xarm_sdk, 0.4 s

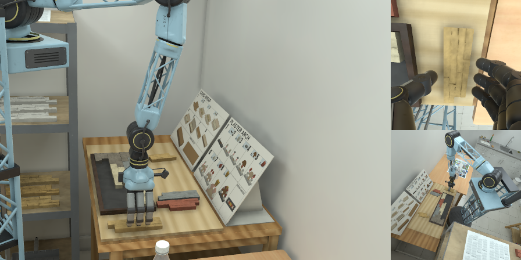R 261 -377 67, -1 0 -100, -50 -87 0, 66, tips 0 -46 176, 30 43 178, 0 43 178, -30 43 178. Camera -619 -1417 870, 69 63 -34, 69 -72 8
arm.set_servo_cartesian([260.6, -376.8, 67.0, 179.9, 0.5, -29.9])
arm.set_gripper_position(367)
arm.move_thumb(0.0, -45.6, 175.9)
arm.move_index(30.3, 43.5, 178.0)
arm.move_middle(0.0, 43.4, 178.2)
arm.move_ring(-30.3, 43.4, 178.3)

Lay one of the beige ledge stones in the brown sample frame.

arm.set_servo_cartesian([261.1, -376.5, 36.1, 179.9, 0.5, -29.9])
arm.set_gripper_position(285)
arm.move_thumb(0.0, -39.1, 175.9)
arm.move_index(30.3, 36.7, 178.1)
arm.move_middle(0.0, 36.7, 178.2)
arm.move_ring(-30.3, 36.6, 178.4)
